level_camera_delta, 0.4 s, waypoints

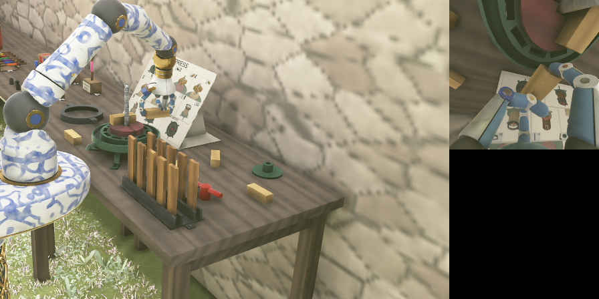R -177 635 1785, -6 99 13, -45 -14 88, 75, tips 0 28 103, 48 27 146, -47 27 146. Base. Camera 764, 3 39 92, 100 -8 0

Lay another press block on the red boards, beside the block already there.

R465492407499483500485t500500500i475497498m525497497 B500500500
